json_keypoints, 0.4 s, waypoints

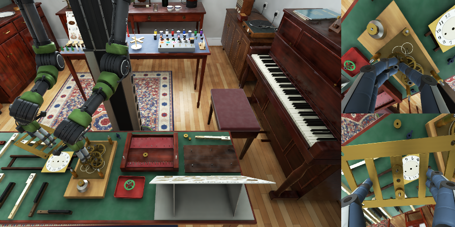R 446 -230 948, 0 0 -100, 40 92 0, 109, tips 0 -63 146, 12 63 147, -12 63 147. L 537 2 938, 4 3 -100, -70 -72 -5, 0, tips 0 9 145, 12 -9 146, -12 -8 147. Base. Camera 980 401 1655, -71 0 -71, 1 100 -1
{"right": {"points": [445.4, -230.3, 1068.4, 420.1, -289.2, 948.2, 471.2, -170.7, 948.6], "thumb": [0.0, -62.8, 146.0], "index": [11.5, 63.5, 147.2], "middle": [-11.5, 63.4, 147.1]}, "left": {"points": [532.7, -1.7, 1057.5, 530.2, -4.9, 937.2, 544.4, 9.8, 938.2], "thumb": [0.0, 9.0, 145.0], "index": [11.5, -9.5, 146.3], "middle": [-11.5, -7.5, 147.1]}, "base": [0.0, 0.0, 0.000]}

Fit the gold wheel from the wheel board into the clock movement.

{"right": {"points": [445.3, -230.2, 1070.0, 423.0, -282.2, 949.8, 468.2, -177.3, 950.3], "thumb": [0.0, -28.5, 147.0], "index": [11.5, 36.6, 149.2], "middle": [-11.5, 35.6, 149.2]}, "left": {"points": [533.0, -1.7, 1044.9, 530.6, -4.8, 924.5, 544.6, 9.7, 925.5], "thumb": [0.0, 5.6, 144.3], "index": [11.5, -4.1, 144.0], "middle": [-11.5, -5.5, 146.1]}, "base": [0.0, 0.1, 0.000]}
